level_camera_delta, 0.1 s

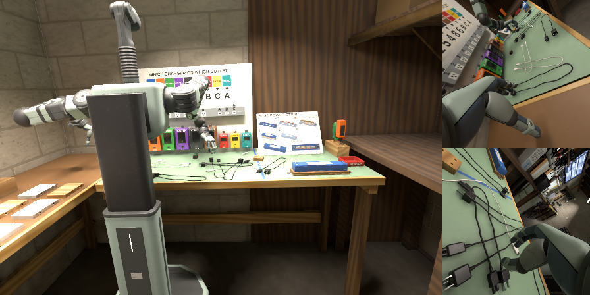R -76 361 1288, 2 99 -11, 53 -10 -84, 33, tips 13 17 104, 20 62 105, 5 62 105, -8 34 55. L -741 273 1273, 1 100 0, -92 1 -38, 81, tips 13 10 103, 18 -89 104, 3 -90 105, -11 -90 102. Base. Camera 447, -1 25 97, 100 5 0

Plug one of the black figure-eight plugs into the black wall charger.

R499505488498516509501t500500500i500500500m500500500r500500500 L500500500500500500500 B500500500
